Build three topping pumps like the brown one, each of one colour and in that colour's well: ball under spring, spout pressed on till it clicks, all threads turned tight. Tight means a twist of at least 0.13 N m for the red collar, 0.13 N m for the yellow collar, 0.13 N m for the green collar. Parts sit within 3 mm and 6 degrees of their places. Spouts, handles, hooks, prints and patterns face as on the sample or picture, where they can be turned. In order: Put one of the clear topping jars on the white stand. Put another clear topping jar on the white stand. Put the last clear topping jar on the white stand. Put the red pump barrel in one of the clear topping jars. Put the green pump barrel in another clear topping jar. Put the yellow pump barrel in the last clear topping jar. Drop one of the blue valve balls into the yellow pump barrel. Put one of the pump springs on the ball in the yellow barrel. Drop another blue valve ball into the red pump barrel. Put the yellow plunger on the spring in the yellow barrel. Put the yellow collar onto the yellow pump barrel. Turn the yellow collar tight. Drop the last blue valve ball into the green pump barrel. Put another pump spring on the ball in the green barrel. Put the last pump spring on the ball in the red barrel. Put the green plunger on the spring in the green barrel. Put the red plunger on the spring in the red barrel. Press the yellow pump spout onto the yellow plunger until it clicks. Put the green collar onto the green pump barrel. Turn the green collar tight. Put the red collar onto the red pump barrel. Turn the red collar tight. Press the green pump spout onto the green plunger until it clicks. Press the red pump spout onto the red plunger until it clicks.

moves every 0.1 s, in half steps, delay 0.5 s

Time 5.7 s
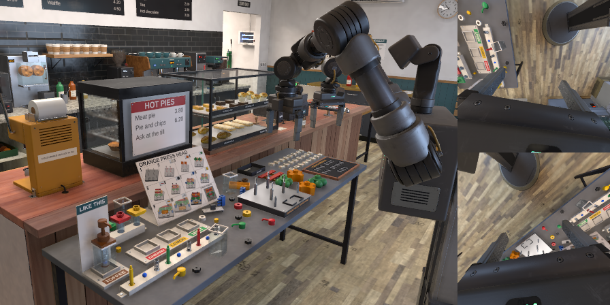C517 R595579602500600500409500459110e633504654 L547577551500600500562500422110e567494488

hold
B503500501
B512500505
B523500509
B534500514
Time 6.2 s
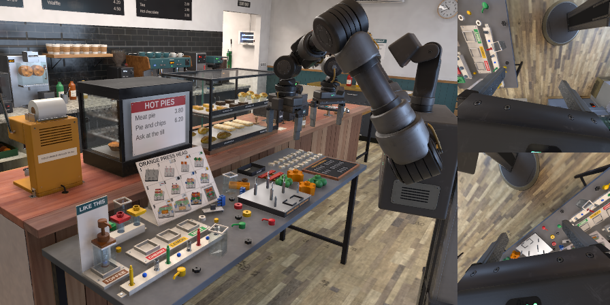C517 R595578603500600500408500460110e633503654 L547577551500600500562500422110e567493488

B543501518
B552501522
L492502498 B559501524
R495500497 L495500497500498500500 B563501525
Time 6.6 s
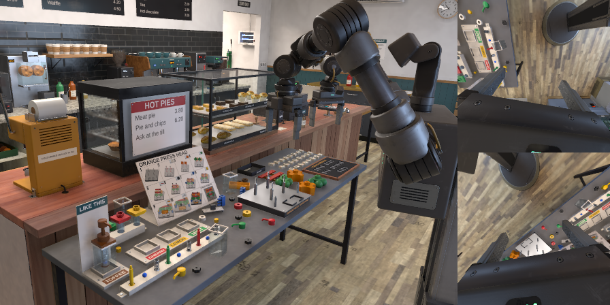C517 R593578603500600500409500459110e630503655 L545576551499600500563500422110e565493489

B568502528
B569502529
B570502528
B568502526
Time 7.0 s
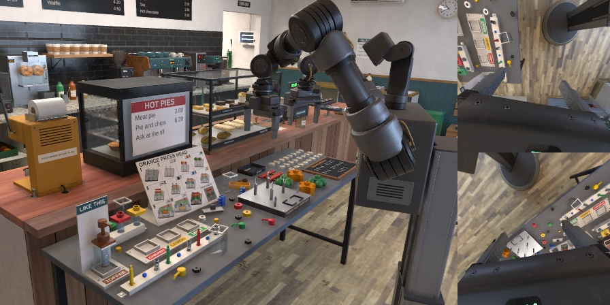C517 R570578606500600500411500455110e608503659 L525577552500600500567500426110e551493490

L503500499 B566502526
B560501524
B553501520
B544501518
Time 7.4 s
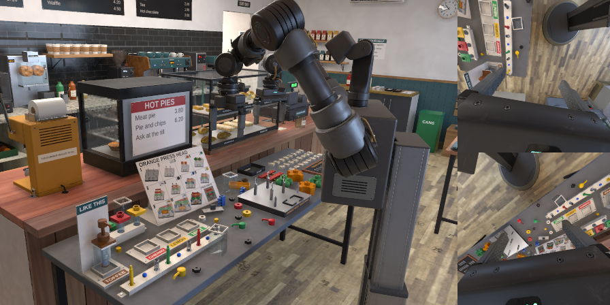C517 R537578607500600500415500447110e572503663 L497576549500600500573500432110e529493490

L509496500 B535501515
B525501510
R509498500 B514500504
hold
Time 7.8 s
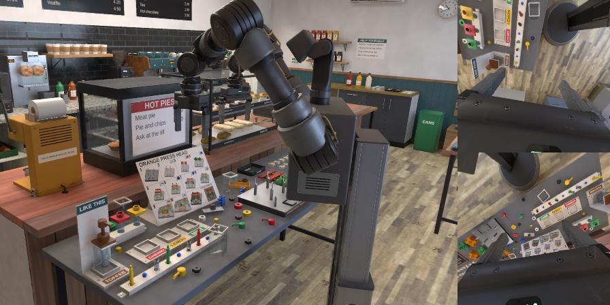C517 R505578607501600500419500441110e536503665 L470577546500600500578500438110e506493489

hold
hold
hold
hold
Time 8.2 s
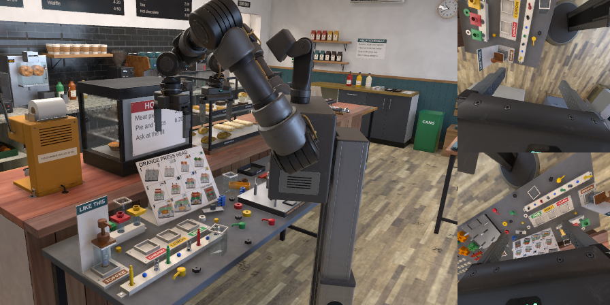C517 R490578605501600500421501438110e515503665 L457577543500600500581500441110e494493488

hold
hold
hold
hold
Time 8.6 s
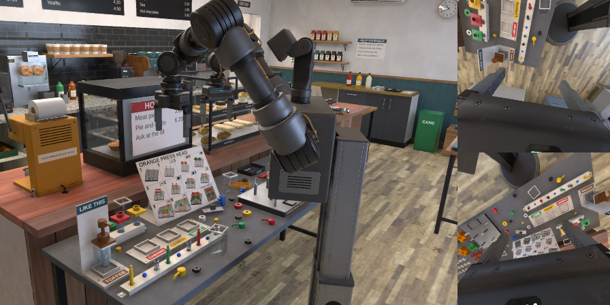C517 R491578606500600500421500438110e514503665 L458576544500600500580500441110e493493488

hold
hold
R497506510500506500500 L489500495
R494516524500514500500 L476498490
